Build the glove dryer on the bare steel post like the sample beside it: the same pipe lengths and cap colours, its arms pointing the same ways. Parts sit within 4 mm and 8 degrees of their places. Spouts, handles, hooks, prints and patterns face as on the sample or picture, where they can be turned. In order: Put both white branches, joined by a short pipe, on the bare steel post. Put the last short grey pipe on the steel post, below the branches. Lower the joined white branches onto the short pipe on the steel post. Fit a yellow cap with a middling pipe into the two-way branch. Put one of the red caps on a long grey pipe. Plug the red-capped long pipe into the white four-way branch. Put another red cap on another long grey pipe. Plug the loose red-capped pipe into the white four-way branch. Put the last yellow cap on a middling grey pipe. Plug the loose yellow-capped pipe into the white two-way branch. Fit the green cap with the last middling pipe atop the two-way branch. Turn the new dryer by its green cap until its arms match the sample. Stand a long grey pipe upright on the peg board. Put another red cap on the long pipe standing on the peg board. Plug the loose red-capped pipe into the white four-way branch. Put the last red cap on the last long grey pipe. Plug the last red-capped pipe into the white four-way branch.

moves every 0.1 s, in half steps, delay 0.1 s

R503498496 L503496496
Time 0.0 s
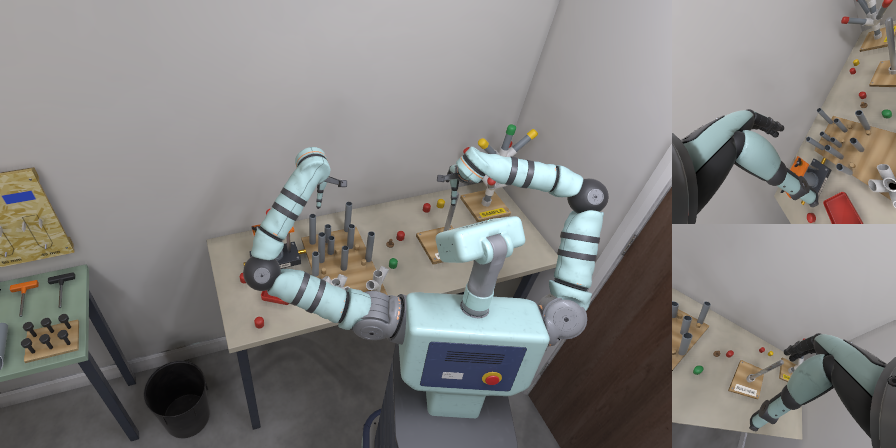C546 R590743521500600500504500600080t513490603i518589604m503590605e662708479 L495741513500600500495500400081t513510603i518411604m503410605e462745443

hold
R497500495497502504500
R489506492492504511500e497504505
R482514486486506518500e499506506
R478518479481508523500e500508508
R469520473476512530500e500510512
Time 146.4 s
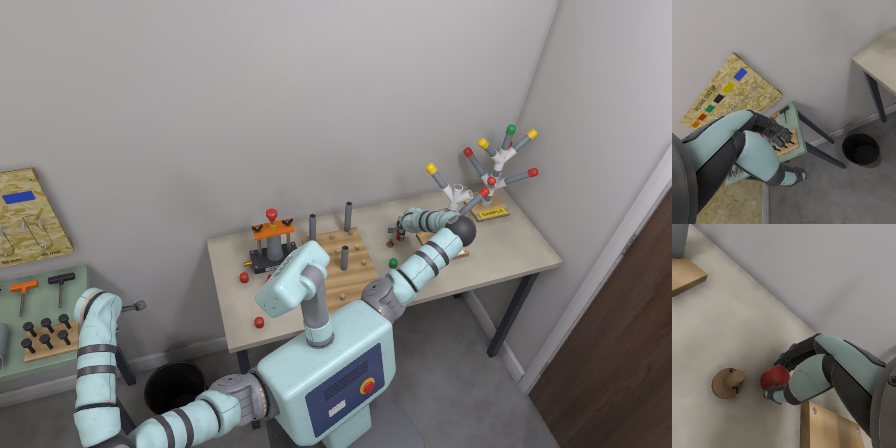C546 R572851577500600500498500600025t513519606i520557606m505558606e597763499 L372765418500600500562500422040t512487605i520434606m505435605e403748333

Rt502521493i498491497m500492496
Rt502521493i498490497m500490496
Rt502521493i498487497m500489496
hold
hold
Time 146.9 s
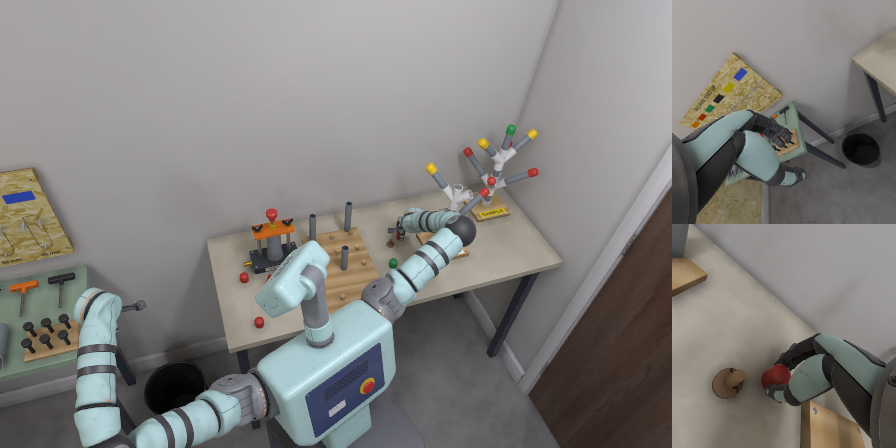C546 R572851577500600500498500600023t513522605i520557606m505558605e597763499 L372765418500600500562500422040t512487605i520434606m505435605e403748333

R496480497
R489460494500498500500
R468448486500492500500
R445440477500484500500e512494480
R426434471500474500500
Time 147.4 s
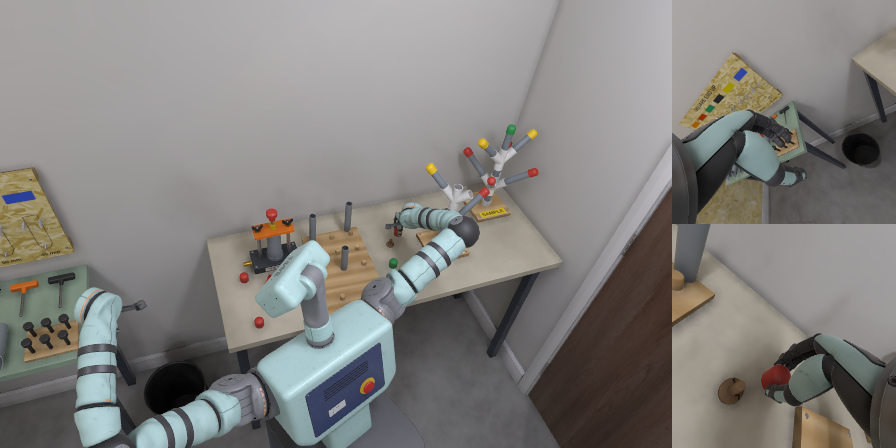C546 R567842575500600500493500600023t513522605i520557606m506558605e599760496 L372765419500600500562500422040t512487605i520434606m505435605e403748333

R419432468500468500500
R415434467498464500500
R413436466498462500500
R410438470500462502500
R407442473500464502500
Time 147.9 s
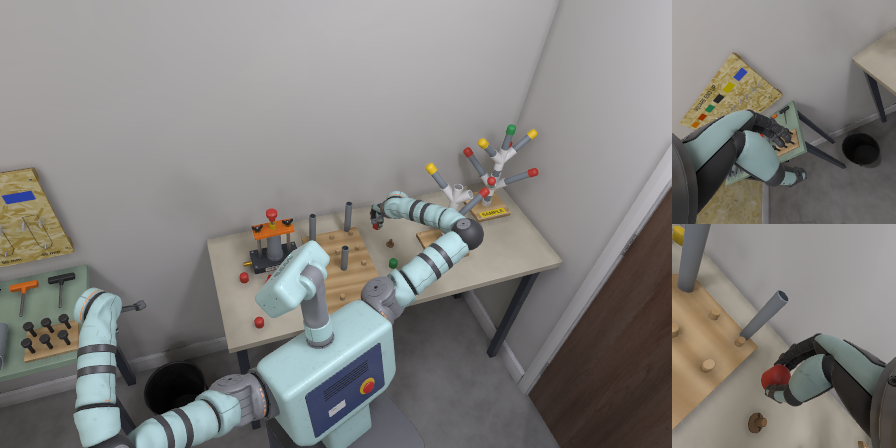C546 R544825567501600500463500593023t513522605i520557606m506558605e601759492 L372765418500600500562500422040t512487605i520434606m505435605e403748333

R404446479500464500500
R401452484500464500500
R397460494500464502500
R396466502500464502500
R395470504500470502500
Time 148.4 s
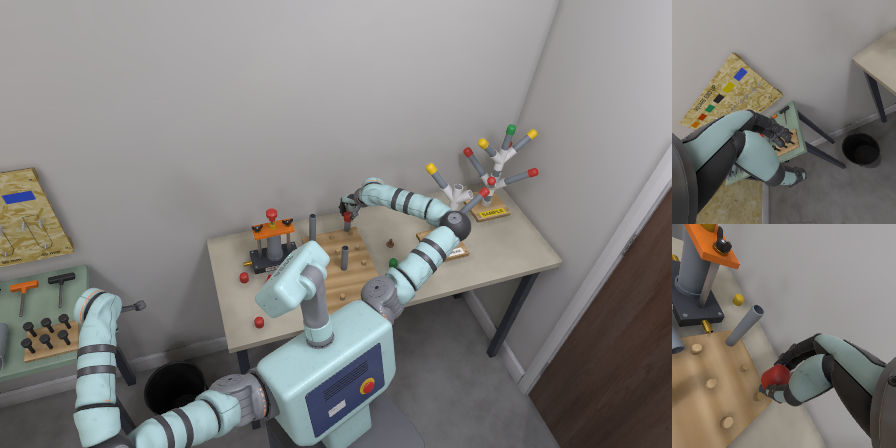C546 R517813563501600500433500575023t513522605i520557606m506558605e594761502 L372765418500600500562500422040t512487605i520434606m505435605e403748333

R395474506500480502500
R401480505500490500500
R416486504e432506544
R445496501
R474504499
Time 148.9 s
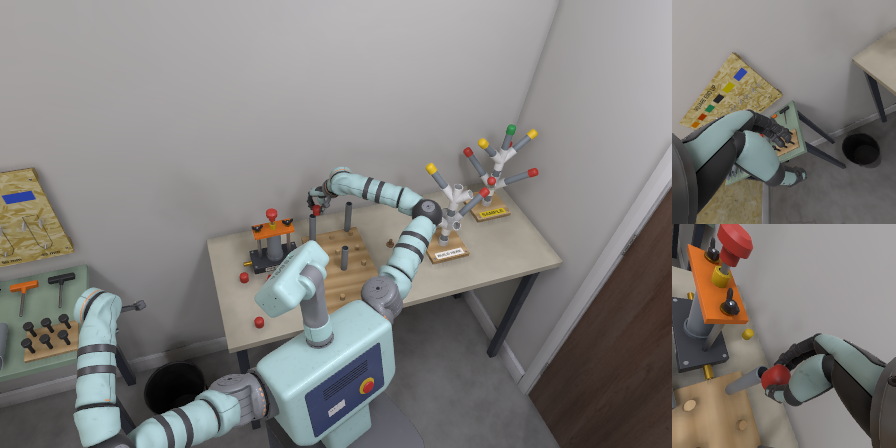C546 R492808565501600499424501565023t513522605i520557606m506558605e576765518 L372765419500600500562500422040t512487605i520434606m505435605e404748333

R490506498
R496504499
R500500500
hold
hold
hold
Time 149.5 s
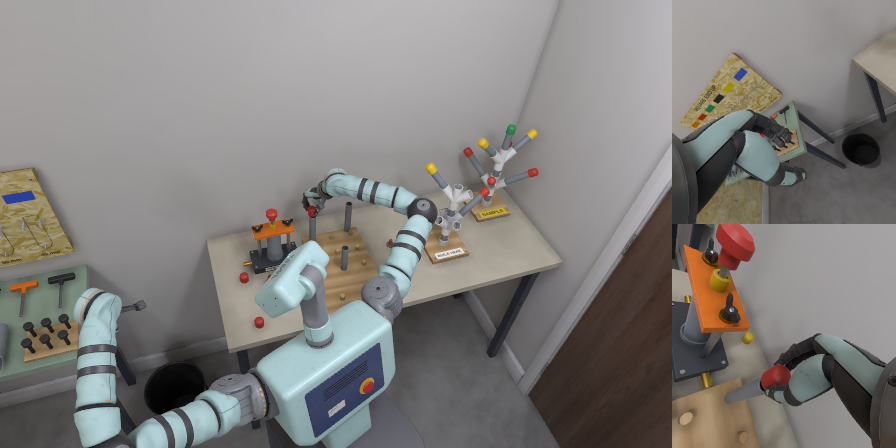C546 R488810565501600500424501565023t513522605i520557606m506558605e573766519 L372765418500600500562500422040t512487605i520434606m505435605e404748333

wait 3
R502498498t503521493i498488496
hold
hold
R502496498
hold
R502498498499498504500
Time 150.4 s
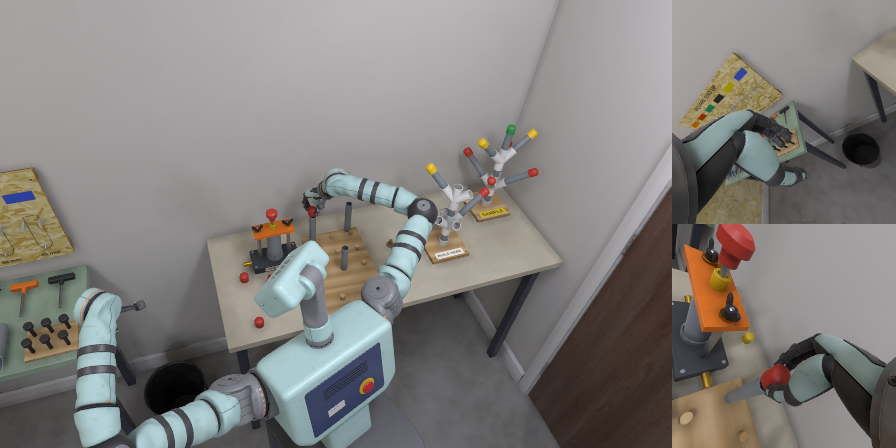C546 R488810565501600500424501565023t513522605i520557606m506558605e573766519 L372765418500600500562500422040t512487605i520434606m505435605e404748333

R506502499498498508500
R506506501498500508500
R504508501
R502512498
R500514498
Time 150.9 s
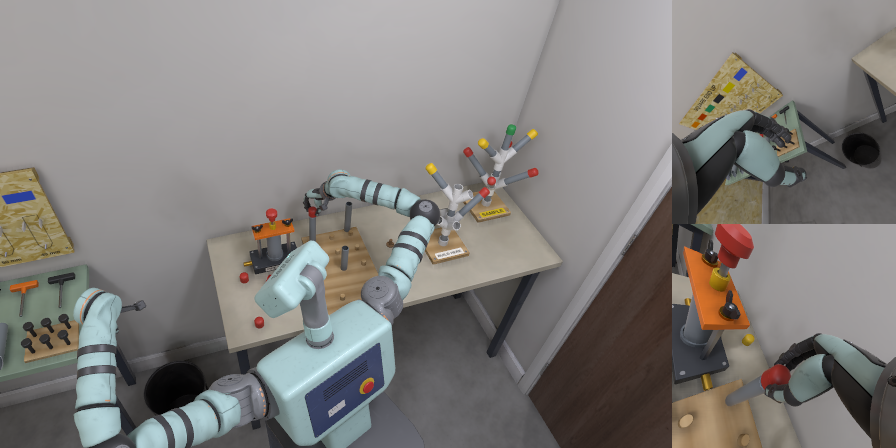C546 R489812565496600499424498565023t513522605i520557606m506558605e575766519 L372765418500600500562500422040t512487605i520434606m505435605e404748333

R500510498
hold
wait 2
Rt503525491i498486496m499488496
R500504498t505535484i497481493m499483493
R500508498t505536483i497480493m499482493
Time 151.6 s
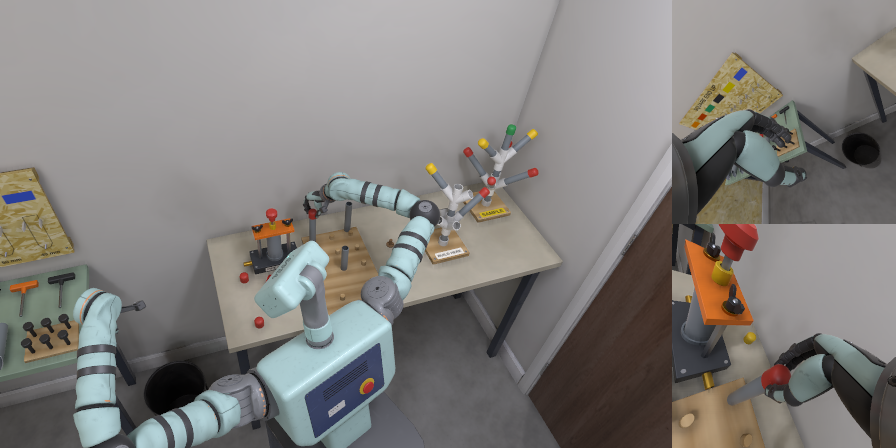C546 R489814565496600499424498565023t513522605i520557606m505557605e575767519 L372765418500600500562500422040t512487605i520434606m505435605e403748333

R502510498i497479492
R502512500t504536483
R502516500
R502518498
R502518498
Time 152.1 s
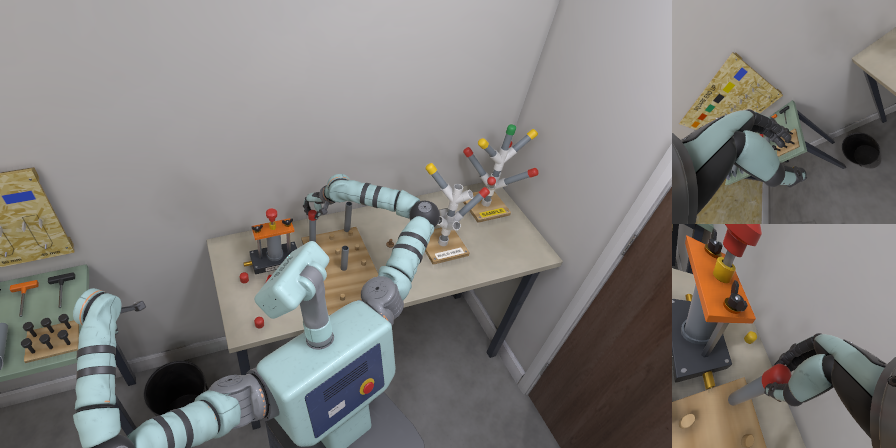C546 R488816565496600499424497565022t514522605i520557606m504557605e575768519 L372765418500600500562500422040t512487605i520434606m505435605e403748333

R502518500t503535484i498480493m500483493
R502518500
R502518500t503534484m500484493
R502520498t503533485i497481493
hold
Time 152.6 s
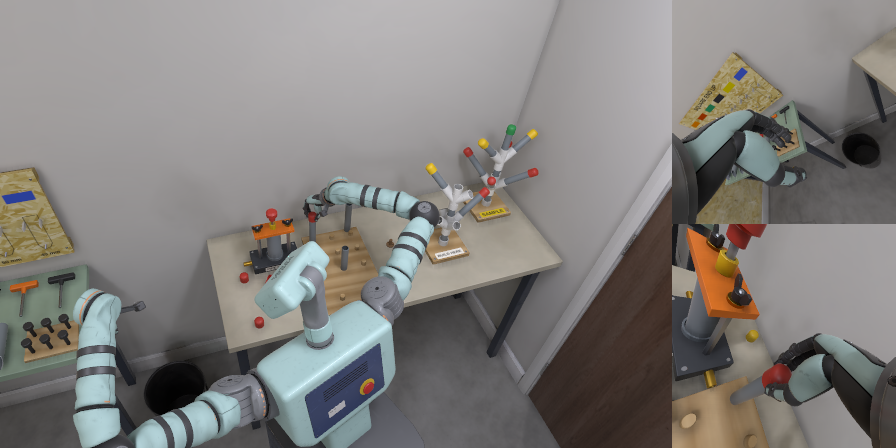C546 R488818565496600499424497565021t514522604i521556606m504557605e575768519 L372765418500600500562500422040t512487605i520434606m505435605e403748333

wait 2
Rt503534484
Rt503533485i497482494
R504508501t502530488i497484495m501486495
R504502501t501523492i498488496m501489496
R502500500t500509498i499495499m500496499
